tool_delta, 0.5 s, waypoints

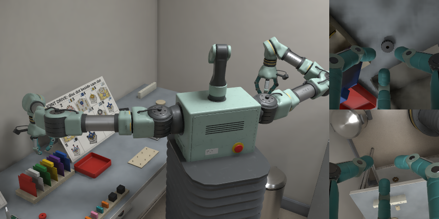R 504 735 1573, 0 100 0, -96 0 -26, 35, tips 0 -25 146, 22 12 146, -22 13 146. L -545 916 1329, 0 100 0, -81 0 59, 30, tips 0 25 145, 19 -11 145, -20 -11 144. Base. Camera 1004, 1 47 88, 100 -1 0

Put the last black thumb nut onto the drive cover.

R500500500500500500501t500500500i500500500m500500500 L497500514500499504509t500502501i505496502m496498502 B500500500
